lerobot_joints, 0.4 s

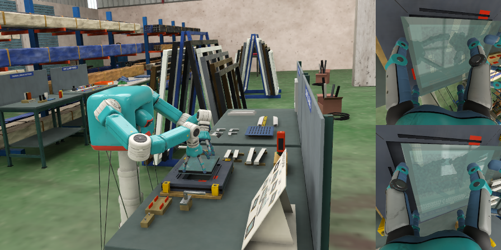R joints 49 50 -51 106 81 -76 15, 437 -161 115, 1 39 -92, 75 61 27, 126, tips 0 -74 123, 73 0 123, 0 73 123, -74 0 123. L joints 51 13 -41 88 -121 93 15, 443 -18 119, -2 -39 -92, 67 -69 28, 126, tips 0 73 123, 74 0 123, 0 -74 123, -73 0 123. Torso joints 536. Base. Camera 772 -1847 712, -21 95 -22, 98 20 -5
{"right_j1.pos": 49.4, "right_j2.pos": 50.1, "right_j3.pos": -51.1, "right_j4.pos": 105.7, "right_j5.pos": 81.1, "right_j6.pos": -75.5, "right_j7.pos": 15.4, "right_grip.pos": 100, "right_thumb_x.pos": 0.0, "right_thumb_y.pos": -73.5, "right_thumb_z.pos": 122.8, "right_index_x.pos": 73.0, "right_index_y.pos": 0.0, "right_index_z.pos": 122.9, "right_middle_x.pos": 0.0, "right_middle_y.pos": 72.9, "right_middle_z.pos": 122.9, "right_ring_x.pos": -73.6, "right_ring_y.pos": 0.0, "right_ring_z.pos": 122.9, "left_j1.pos": 50.8, "left_j2.pos": 12.8, "left_j3.pos": -40.7, "left_j4.pos": 88.5, "left_j5.pos": -121.3, "left_j6.pos": 92.7, "left_j7.pos": 14.6, "left_grip.pos": 100, "left_thumb_x.pos": 0.0, "left_thumb_y.pos": 73.1, "left_thumb_z.pos": 122.9, "left_index_x.pos": 73.7, "left_index_y.pos": 0.0, "left_index_z.pos": 122.6, "left_middle_x.pos": 0.0, "left_middle_y.pos": -73.8, "left_middle_z.pos": 122.7, "left_ring_x.pos": -73.3, "left_ring_y.pos": 0.0, "left_ring_z.pos": 122.9, "t1.pos": 535.6, "forward.pos": 0.0, "left.pos": 0.0, "turn_left.pos": 0.0}

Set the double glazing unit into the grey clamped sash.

{"right_j1.pos": 47.5, "right_j2.pos": 51.2, "right_j3.pos": -50.3, "right_j4.pos": 105.9, "right_j5.pos": 81.7, "right_j6.pos": -73.2, "right_j7.pos": 13.6, "right_grip.pos": 94, "right_thumb_x.pos": 0.0, "right_thumb_y.pos": -46.6, "right_thumb_z.pos": 128.8, "right_index_x.pos": 72.9, "right_index_y.pos": 0.0, "right_index_z.pos": 122.9, "right_middle_x.pos": 0.0, "right_middle_y.pos": 72.1, "right_middle_z.pos": 123.1, "right_ring_x.pos": -51.6, "right_ring_y.pos": 0.0, "right_ring_z.pos": 127.9, "left_j1.pos": 51.0, "left_j2.pos": 8.9, "left_j3.pos": -41.2, "left_j4.pos": 85.7, "left_j5.pos": -123.3, "left_j6.pos": 90.0, "left_j7.pos": 14.1, "left_grip.pos": 94, "left_thumb_x.pos": 0.0, "left_thumb_y.pos": 73.2, "left_thumb_z.pos": 122.8, "left_index_x.pos": 38.9, "left_index_y.pos": 0.0, "left_index_z.pos": 128.6, "left_middle_x.pos": 0.0, "left_middle_y.pos": -44.3, "left_middle_z.pos": 128.6, "left_ring_x.pos": -73.2, "left_ring_y.pos": 0.0, "left_ring_z.pos": 123.0, "t1.pos": 536.5, "forward.pos": 0.2, "left.pos": 0.0, "turn_left.pos": 0.0}
